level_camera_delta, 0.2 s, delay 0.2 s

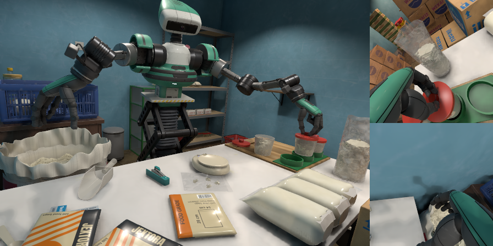R -331 151 563, 0 98 -17, -100 1 6, 85, tips 15 -3 124, 21 97 126, 4 97 126, -13 98 122, -27 94 107. L 516 204 872, 0 100 0, -77 0 64, 13, tips 15 -34 125, 23 -60 125, 5 -63 126, -10 -43 56, -22 -42 51. Base. Camera 1083, 1 22 97, 100 -7 0

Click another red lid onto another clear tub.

R500500500500500500501t500500501m500500500r500500500l500503499 L500511500500500500488t502474490i498512495m500514494r500500500l501501501 B500500500
